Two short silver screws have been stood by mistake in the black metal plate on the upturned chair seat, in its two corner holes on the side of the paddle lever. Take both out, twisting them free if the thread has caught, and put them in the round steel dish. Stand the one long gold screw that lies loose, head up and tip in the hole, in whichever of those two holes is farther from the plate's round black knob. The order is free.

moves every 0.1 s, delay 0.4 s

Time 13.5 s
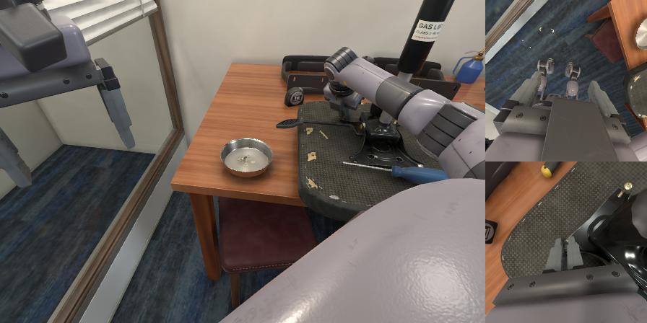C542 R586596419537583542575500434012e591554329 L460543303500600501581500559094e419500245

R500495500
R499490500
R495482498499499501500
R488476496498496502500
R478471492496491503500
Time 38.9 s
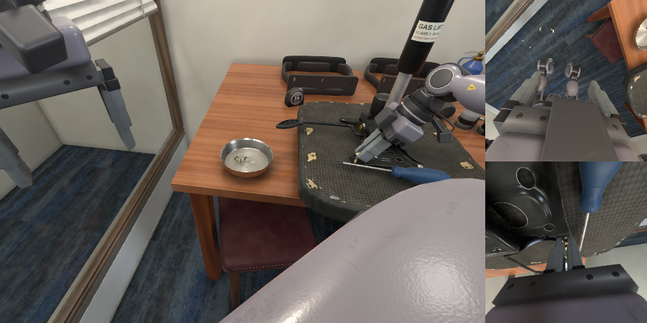C542 R578597366452587507485500401011e626541295 L460543303500600501581500559094e419501245

R500497500
R501489500
R504479499499500498519
R507469499499500493500
R509465499498500488500
R510466499498500486500
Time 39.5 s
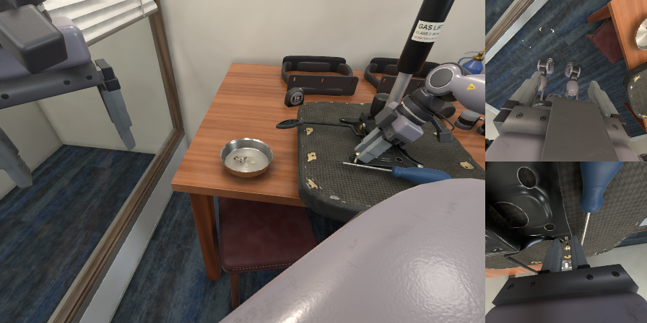C542 R578596366452587507484500401021e626541295 L460543303500600501581500559094e419501245

R509471499498500487500
R507479499498500490500
R504487499499500493500
R502494500
hold
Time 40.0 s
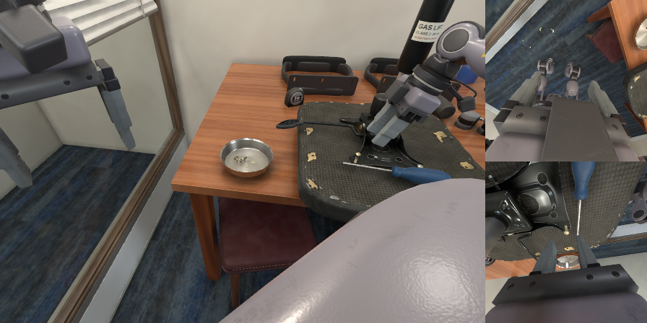C542 R582579366468595505485500401040e624538298 L460543303500600501581500559094e419501245

hold
hold
hold
hold
hold
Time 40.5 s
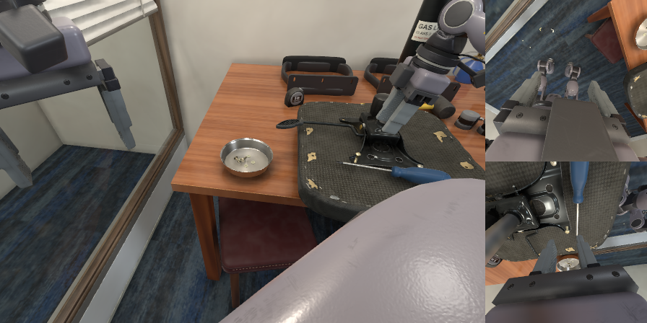C542 R584574365476597504485500401040e624538300 L460543303500600501581500559094e419501245

hold
hold
hold
hold
hold
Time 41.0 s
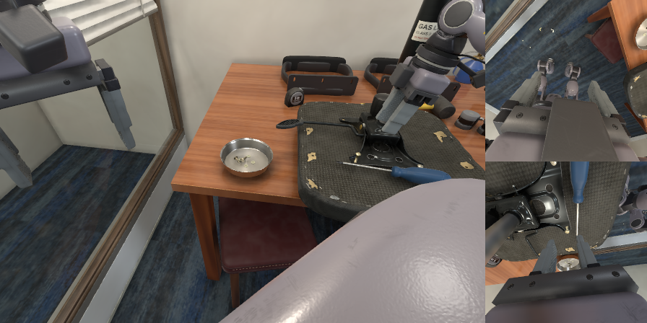C542 R584574365476597504485500401040e624538300 L460543303500600501581500559094e419501245

hold
hold
hold
hold
hold
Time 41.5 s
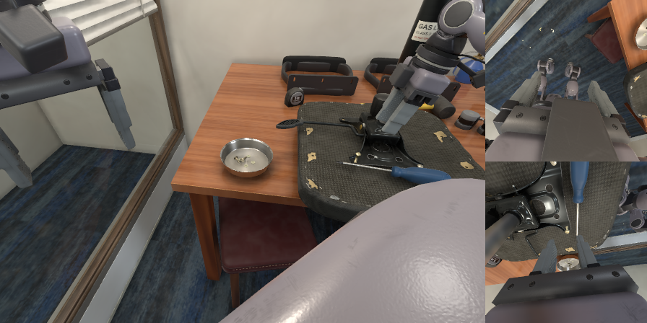C542 R584574365476597504485500401040e624538300 L460543303500600501581500559094e419501245

done
